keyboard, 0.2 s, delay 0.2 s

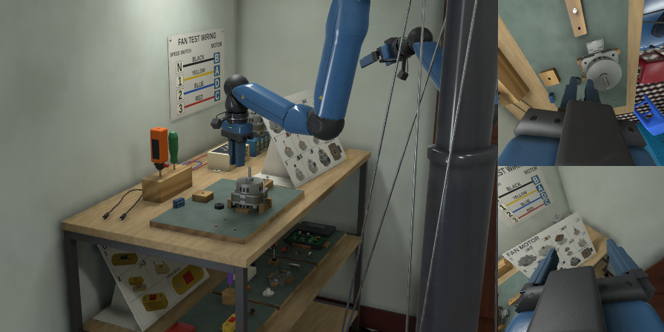R 423 309 2237, -43 42 80, 88 0 47, 94. L -35 561 1917, 0 100 0, 62 0 -79, 19. Base. Camera 713, 0 29 96, 100 0 0

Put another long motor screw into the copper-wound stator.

L> d23 f10 w28 q7
